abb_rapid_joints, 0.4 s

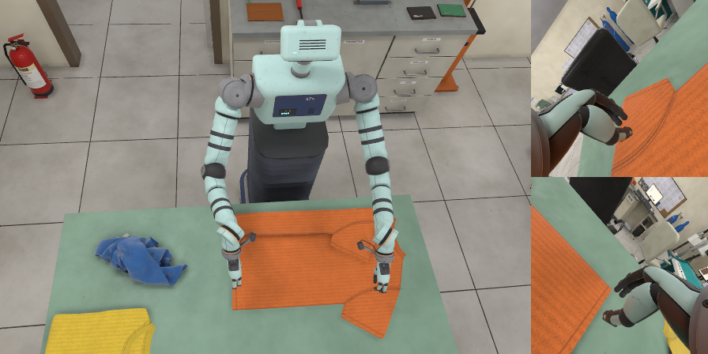R joints 43 24 -7 74 46 -87 39, 632 -269 922, 0 0 -100, 100 -1 0, 35, tips 12 16 104, 18 64 105, 3 64 105. L joints 51 20 -12 54 33 -60 31, 700 234 903, 17 0 -98, -98 1 -17, 12, tips 12 -27 104, 18 -52 105, 3 -52 105. Torso joints 300. Base. Camera 993 -286 2289, -48 10 -87, 10 99 6
T_ROB_R: MoveAbsJ [43.4,24.5,-7.2,74.0,46.4,-87.4,38.8], vmax, fine, tool0;
T_ROB_R: g_MoveTo 35.4;
T_ROB_R: Set_thumb [12.1,15.7,104.5];
T_ROB_R: Set_index [17.6,63.6,105.2];
T_ROB_R: Set_middle [3.2,63.8,105.4];
T_ROB_L: MoveAbsJ [51.3,19.8,-12.0,54.2,33.0,-60.1,31.0], vmax, fine, tool0;
T_ROB_L: g_MoveTo 12.3;
T_ROB_L: Set_thumb [12.3,-26.9,104.0];
T_ROB_L: Set_index [17.9,-51.7,105.1];
T_ROB_L: Set_middle [3.2,-51.8,105.5];
Set_torso [299.8];
Set_base [0.0,0.0,0.0];

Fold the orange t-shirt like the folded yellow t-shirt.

T_ROB_R: MoveAbsJ [42.7,24.6,-7.0,75.5,46.6,-88.2,39.3], vmax, fine, tool0;
T_ROB_R: g_MoveTo 35.6;
T_ROB_R: Set_thumb [12.3,15.5,104.5];
T_ROB_R: Set_index [17.5,63.1,105.2];
T_ROB_R: Set_middle [3.3,63.3,105.4];
T_ROB_L: MoveAbsJ [50.5,20.0,-11.8,56.1,33.0,-61.2,31.6], vmax, fine, tool0;
T_ROB_L: g_MoveTo 12.7;
T_ROB_L: Set_thumb [11.9,-25.9,104.3];
T_ROB_L: Set_index [18.5,-52.0,105.9];
T_ROB_L: Set_middle [3.2,-51.9,105.4];
Set_base [97.1,-0.9,0.0];
